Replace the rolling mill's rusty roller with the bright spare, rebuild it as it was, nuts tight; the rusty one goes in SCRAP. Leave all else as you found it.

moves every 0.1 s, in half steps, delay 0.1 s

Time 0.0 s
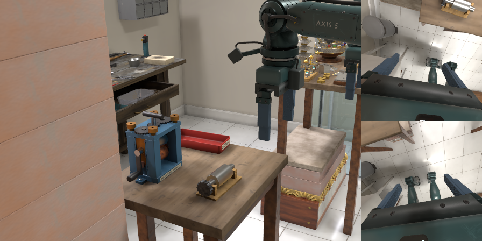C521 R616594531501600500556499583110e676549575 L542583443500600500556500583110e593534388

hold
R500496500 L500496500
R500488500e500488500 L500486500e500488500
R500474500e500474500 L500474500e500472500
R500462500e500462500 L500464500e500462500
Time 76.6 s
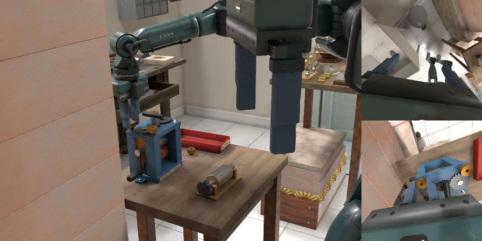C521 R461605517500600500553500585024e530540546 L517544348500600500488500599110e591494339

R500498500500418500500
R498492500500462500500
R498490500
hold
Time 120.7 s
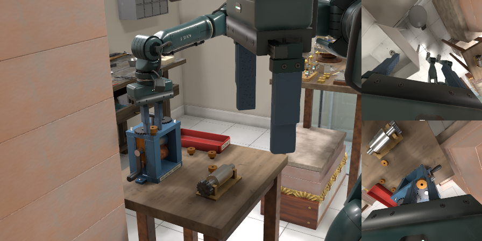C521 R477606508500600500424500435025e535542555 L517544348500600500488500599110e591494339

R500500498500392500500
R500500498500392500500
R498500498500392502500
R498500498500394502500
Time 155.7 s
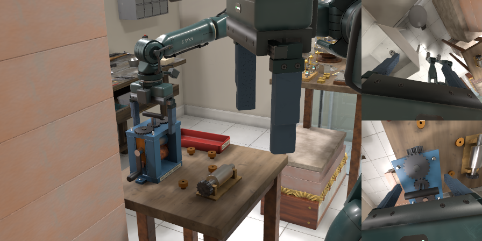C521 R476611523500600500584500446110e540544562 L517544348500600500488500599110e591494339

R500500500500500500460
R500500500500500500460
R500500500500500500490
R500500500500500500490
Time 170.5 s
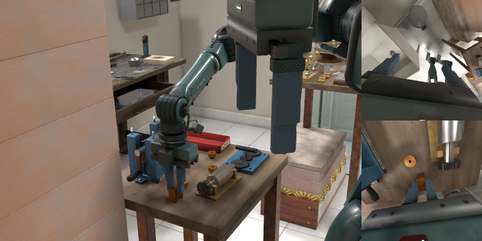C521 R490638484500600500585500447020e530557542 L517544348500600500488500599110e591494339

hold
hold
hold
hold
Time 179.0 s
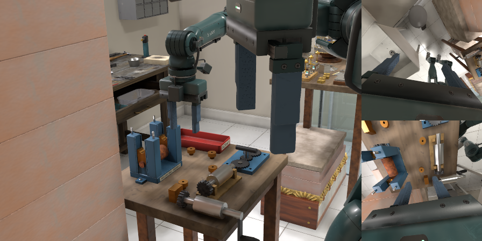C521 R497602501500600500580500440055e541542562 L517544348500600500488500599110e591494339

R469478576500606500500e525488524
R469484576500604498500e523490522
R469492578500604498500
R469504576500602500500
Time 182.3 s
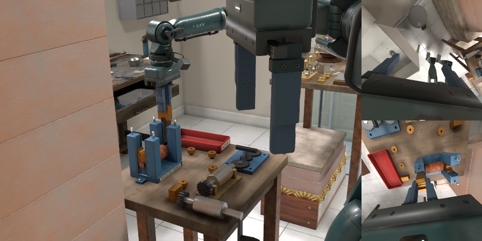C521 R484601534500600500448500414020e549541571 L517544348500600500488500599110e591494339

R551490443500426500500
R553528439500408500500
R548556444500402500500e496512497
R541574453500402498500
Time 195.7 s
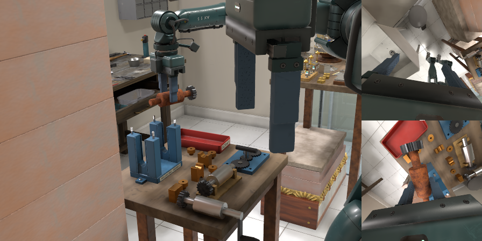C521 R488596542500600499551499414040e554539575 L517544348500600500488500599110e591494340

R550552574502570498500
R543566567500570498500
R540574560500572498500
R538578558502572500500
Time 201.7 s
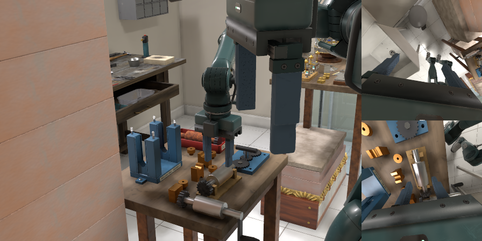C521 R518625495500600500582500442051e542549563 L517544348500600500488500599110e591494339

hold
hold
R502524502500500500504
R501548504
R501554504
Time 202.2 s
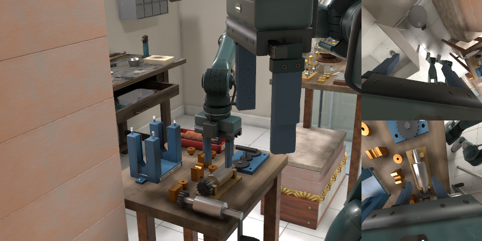C521 R518627496500600500581500442052e542550564 L517544347500600500488500599110e591494339

R502548502
R500530500
hold
R500500500
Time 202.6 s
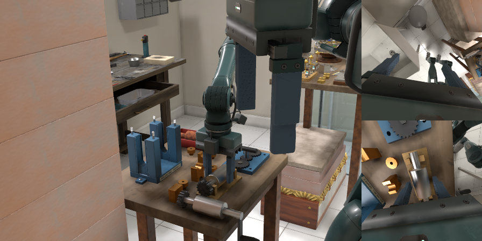C521 R519637496500600500582500442055e542554562 L517544348500600500488500599110e591494339

hold
hold
R500500500500500500460
R500500500500500500460
R500500500500500500460
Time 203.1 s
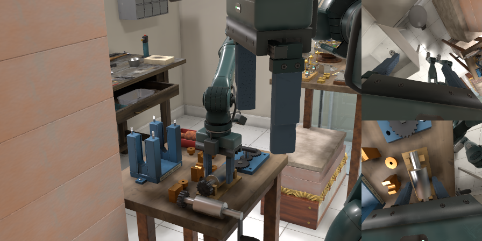C521 R519637496500600500582500442052e542554562 L517544348500600500488500599110e591494339

R500500500500500500460
R500500500500500500490
R500500500500500500490
R500486500500500500490
R500460500
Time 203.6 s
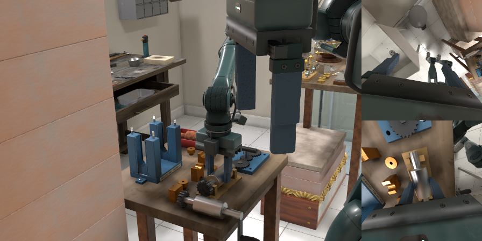C521 R519637496500600500582500442039e542554562 L517544348500600500488500599110e591494339

R492432501498504502500
R485410506498512502500
R478414513500538500500
R471430518500574500500
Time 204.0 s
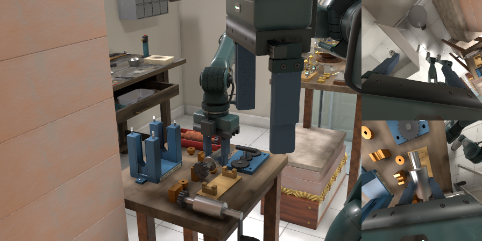C521 R517623498500600500576500436039e544549565 L517544348500600500488500599110e591494339

R469442522500596500500e508478511
R464444523500602500500e507478509
R462448525500604502500e505478507
R462450527500606502500
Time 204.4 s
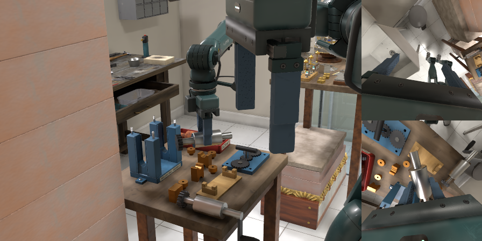C521 R509611503500600500514500401039e545545567 L517544348500600500488500599110e591494339

R460452529500606500500
R458454528500604500500
R455462530500604500500
R451468531500604500500
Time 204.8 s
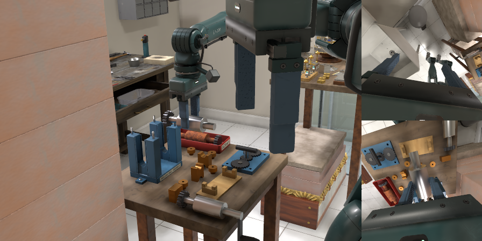C521 R501603508500600500446500416039e546542568 L517544348500600500488500599110e591494340

R449472533500604500500e495488495
R451476533500602502500e493488493
R450480537502604500500e491492491
R448486537502606500500e488498488
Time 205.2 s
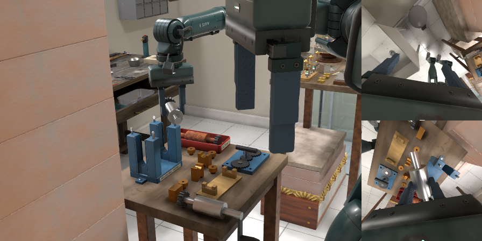C521 R489598517500600500400500491039e545540567 L517544348500600500488500599110e591494339

R451498533500590500500e486502486
R455518532500568500500e486504486
R469534522500542502500e490512488
R484540510e493514493
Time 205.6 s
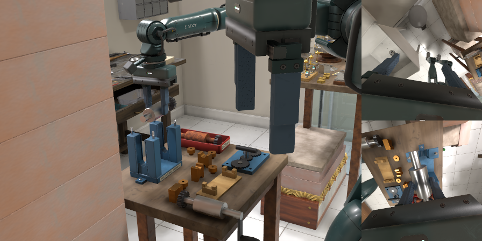C521 R478601524501600500414501550039e542541564 L517544348500600500488500599110e591494339

R496530501502502500500e497508495
R502510500
R502494498500500500500
hold
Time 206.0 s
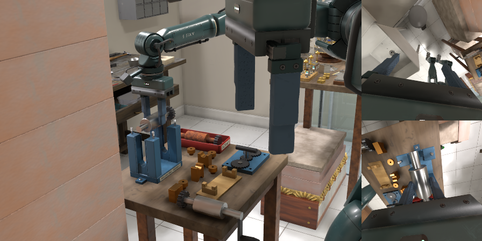C521 R477607525500600500416500554039e541543563 L517544348500600500488500599110e591494340

hold
R500494500
hold
R500506498
R500526498
R498542498498500502500
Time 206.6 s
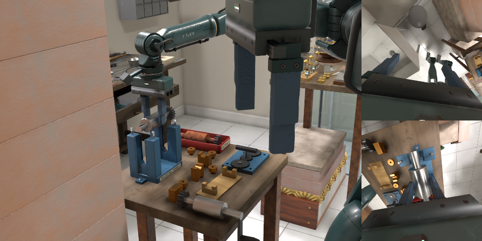C521 R477608525500600500416500554039e541543563 L517544348500600500488500599110e591494340

R500548500
R502548500
R502548500
R500548500
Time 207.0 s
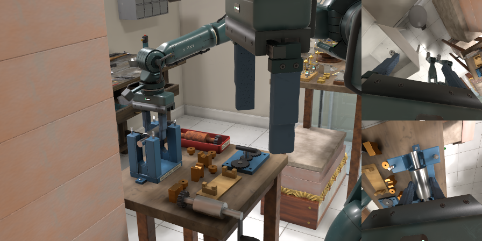C521 R476619525499600499416500554039e541548562 L517544348500600500488500599110e591494340

R500546500
R500538500
R502528500
R500514500502500500500
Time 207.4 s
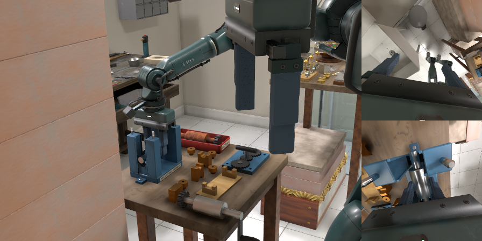C521 R476631525500600499416500554039e540553560 L517544348500600500488500599110e591494340

R500502500
hold
hold
R500504500500500500515
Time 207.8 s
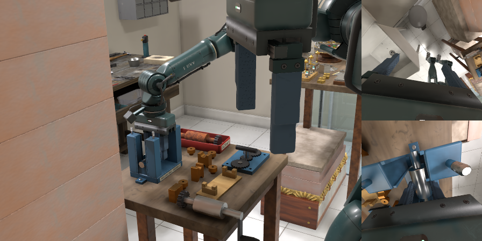C521 R476633524500600499416500554039e539554559 L517544348500600500488500599110e591494340

hold
hold
hold
R502486502
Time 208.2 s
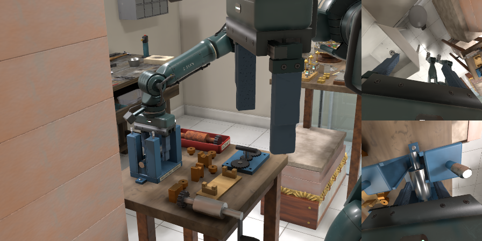C521 R476633524499600499416500554054e539554559 L517544348500600500488500599110e591494340

R502460502
R500436500
R500420498
R500408500
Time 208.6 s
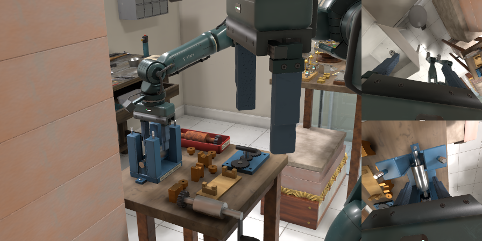C521 R476625525499600499416500554054e540551561 L517544348500600500488500599110e591494340

R502402500e507458511
R512402502500494498500e510456514 Le499500496
R526408502500484500500
R548430503500464500500
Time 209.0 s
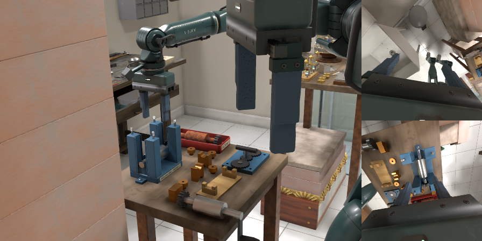C521 R478602525499600500414500551054e542542564 L517544348500600500488500599110e591494339

R574460507500438500500
R587502510500422498500
R581540510500418498500
R566568507500418500500
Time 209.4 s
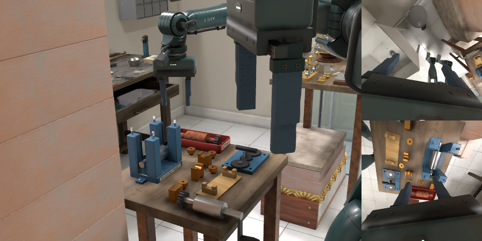C521 R494596527500600499400500505054e552539573 L517544348500600500488500599110e591494339

R551584507500418500500
R544592506502416500500
R538594503502416500500e511516506
R534586505502424500500
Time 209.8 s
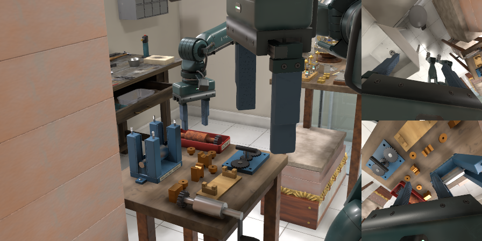C521 R506615528500600500417500444054e560544578 L517544348500600500488500599110e591494339

R528568504500438500500
R518546503500458500500
R508520501500480500500
hold
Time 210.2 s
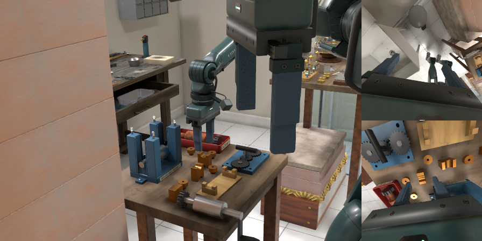C521 R511628528500600500446500416054e561547579 L517544348500600500488500599110e591494339

hold
R500518500500500500484
R500536500500498500500
R500542500
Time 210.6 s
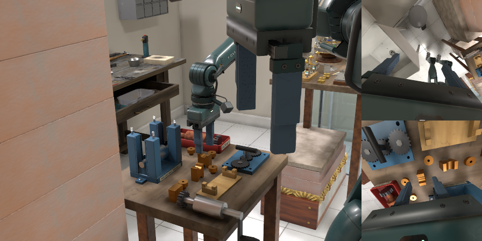C521 R511631528500600500447500415048e561548579 L517544348500600500488500599110e591494339

R500536500500498500500
R500522500
R500506500500498500500
hold
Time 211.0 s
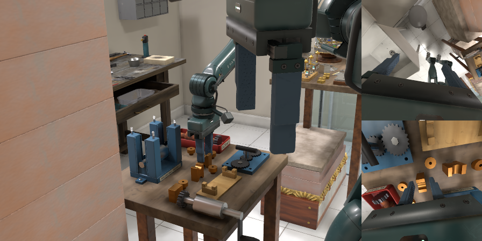C521 R511637528500600500448500414038e559550577 L517544348500600500488500599110e591494339

hold
R500500500500500500462
hold
R500500500
hold
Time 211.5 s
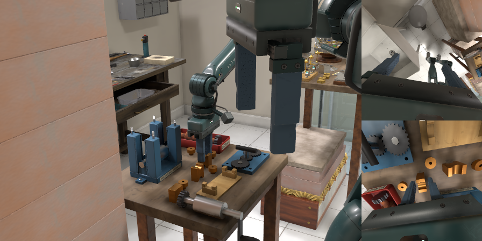C521 R511637528500600500449500414031e559550577 L517544348500600500488500599110e591494339

hold
hold
R498486500
R498460500
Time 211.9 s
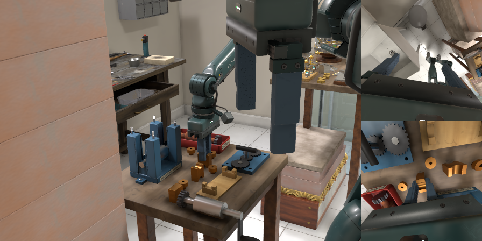C521 R511637528500600500449500414020e559550577 L517544348500600500488500599110e591494339

R492432497
R485412492
R473404488500502500500e492468499
R464404487
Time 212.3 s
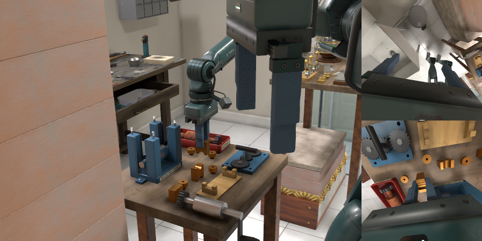C521 R509624528500600500449500414020e560547578 L517544348500600500488500599110e591494339

R454408483
R449414478500502500500
R435426475
R421444471
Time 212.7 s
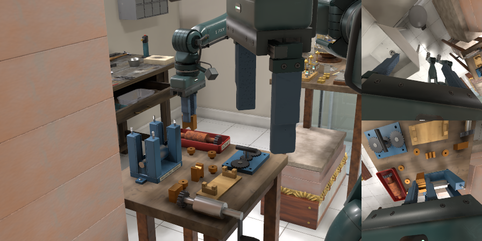C521 R499604524500600500448500415020e555541575 L517544348500600500488500599110e591494339

R412462465500502500500
R408476463
R412498467
R425524473
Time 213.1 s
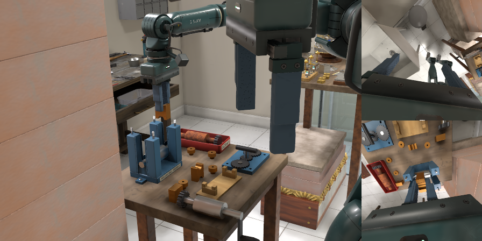C521 R480594517501600500447500415020e540539562 L517544348500600500488500599110e591494339

R448542482
R475548492
R494538499
R500518502
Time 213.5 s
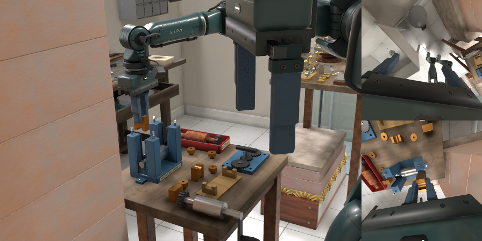C521 R469602512500600500447500415020e533542552 L517544347500600500488500599110e591494339

hold
hold
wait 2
R502500500
R502504500500500498500
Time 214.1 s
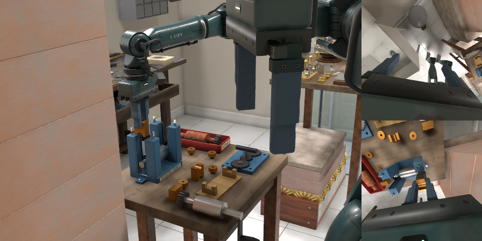C521 R469604513500600500447500415020e533543552 L517544348500600500488500599110e591494339

R502508500
R500510498
R500512500
R500512500
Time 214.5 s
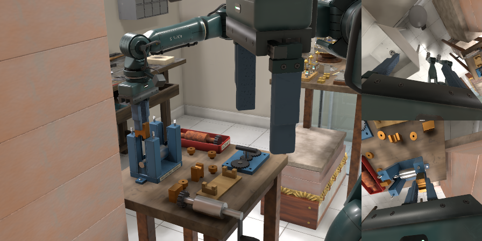C521 R469606512501600500447501415020e533544551 L517544348500600500488500599110e591494339

R500508500
hold
hold
R500516500e502502500
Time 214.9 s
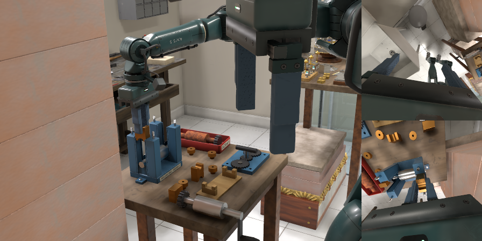C521 R469608512501600500447501415020e533545551 L517544348500600500488500599110e591494339

R500536500e499508496
R500546500
R500546502
R500546502
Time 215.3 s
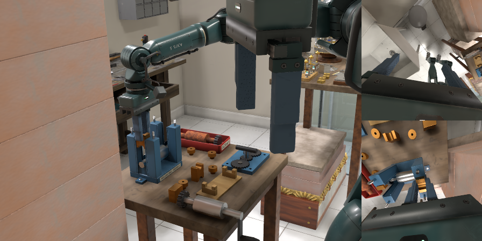C521 R469615512501600500447500415020e532547550 L517544348500600500488500599110e591494339

R500542500
R500534500
R500522500
R500508500
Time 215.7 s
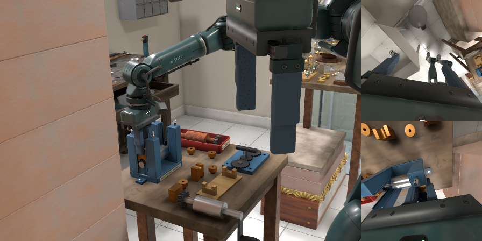C521 R469624512501600500447501415020e532551549 L517544348500600500488500599110e591494339

hold
hold
R500504500500500500518
hold
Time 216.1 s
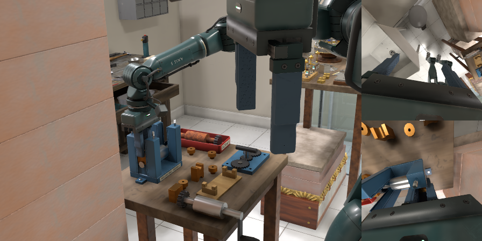C521 R469625512501600500447500415020e532551549 L517544348500600500488500599110e591494339

hold
hold
R500494500
R500472500
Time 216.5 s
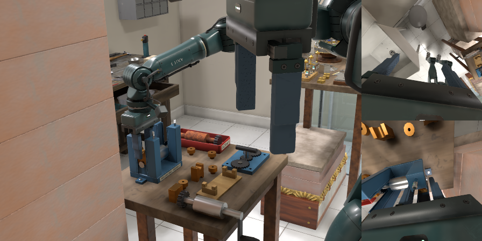C521 R469625512501600500447500415038e532552549 L517544348500600500488500599110e591494339

R500444500
R502420500
R506412499500498500500
R527422498500480500500
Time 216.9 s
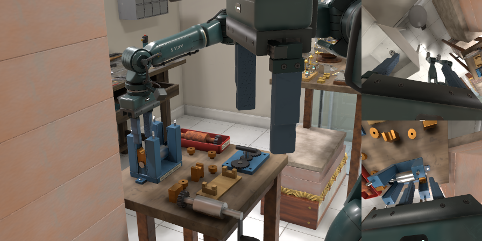C521 R469612512500600500447500415038e533547551 L517544348500600500488500599110e591494339

R551444495500458500500
R576478493500432498500
R592510491500410498500
R590542493500402500500
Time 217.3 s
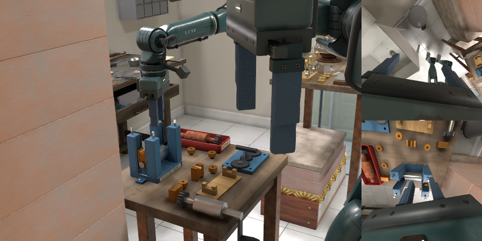C521 R482603511500600500484500401038e538542559 L517544348500600500488500599110e591494339

R580562493500402500500e530514533
R568580494500400498500e521516521
R555586494500404498500
R543580496500416500500
